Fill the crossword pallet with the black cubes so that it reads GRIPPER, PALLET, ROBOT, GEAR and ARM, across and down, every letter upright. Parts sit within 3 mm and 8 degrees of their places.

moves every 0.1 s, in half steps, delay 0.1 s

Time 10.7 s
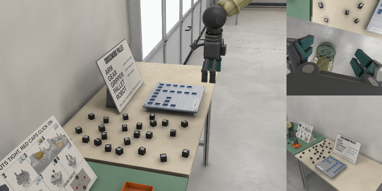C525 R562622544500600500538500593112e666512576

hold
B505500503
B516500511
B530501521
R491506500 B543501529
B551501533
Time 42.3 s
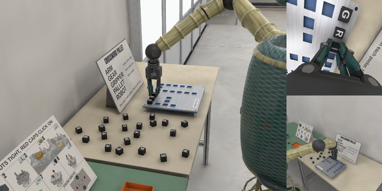C525 R510690657500600499405500532024e613570671

R500502500500500500500
hold
hold
R500502500500500500518
hold
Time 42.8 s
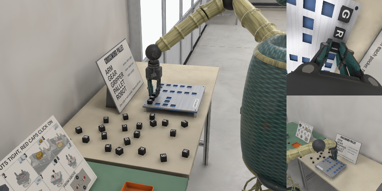C525 R510690657500600500405500532024e612570671

hold
hold
R499488497
R499472497e512492499
R503452490e517482498
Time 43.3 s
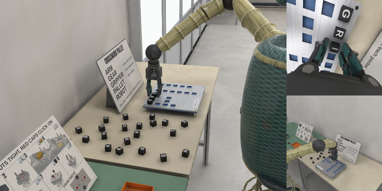C525 R510690657500600500405500532042e613570671

R505434478e520470492
R508440452500502500500e515462485
R514466419500504500500e500462479
R518488394501506498500e485466476
R521496380501506498500e476466473
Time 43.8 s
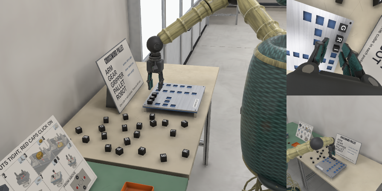C525 R512677647499600500406499534042e616562668

R523502372498506499500e469466470
R524504370498506499500e462466466
R523518376498506499500e451474465
R520536386498506499500e440484463
R517552405498506499500e434496467
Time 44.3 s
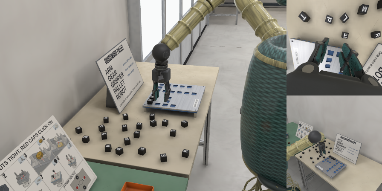C525 R518678614500600501408499539042e607552659

R514558428498506499500e437506473
R508552452e450512483
R504542475497502501500e466514491
R503528490e481512497
R502514496e491508500
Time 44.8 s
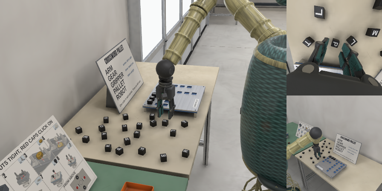C525 R521692596500600500410500543042e592553652

R500506500e497506501
Re499502502
hold
hold
hold
